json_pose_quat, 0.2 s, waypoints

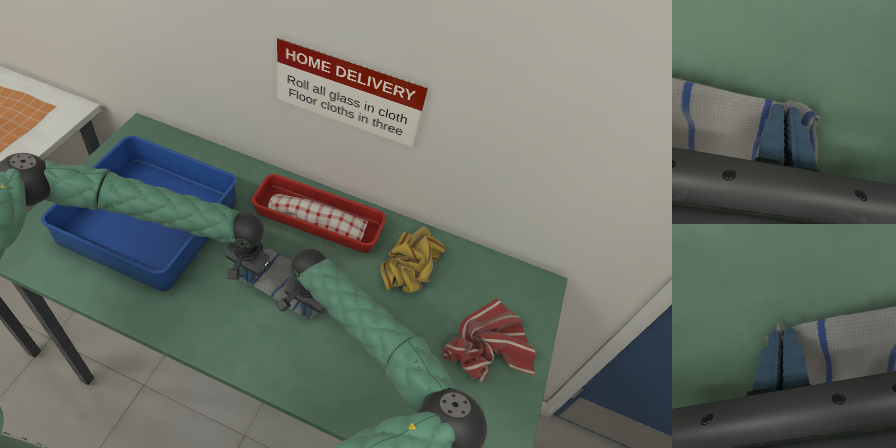R 768 -154 866, 0 -1 -100, 6 100 -1, 2. L 782 35 867, 1 0 -100, 5 100 1, 3. Camera 115 -472 2140, 58 24 -78, 47 -88 8
{"right": {"position": [0.768, -0.154, 0.866], "rotation": [0.001, 0.028, 1.000, -0.004], "gripper": 0.002}, "left": {"position": [0.782, 0.035, 0.867], "rotation": [0.003, 0.026, 1.000, 0.003], "gripper": 0.003}}

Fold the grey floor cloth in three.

{"right": {"position": [0.771, -0.154, 0.881], "rotation": [-0.001, 0.029, 1.000, 0.000], "gripper": 0.003}, "left": {"position": [0.785, 0.034, 0.881], "rotation": [0.000, 0.026, 1.000, -0.001], "gripper": 0.004}}
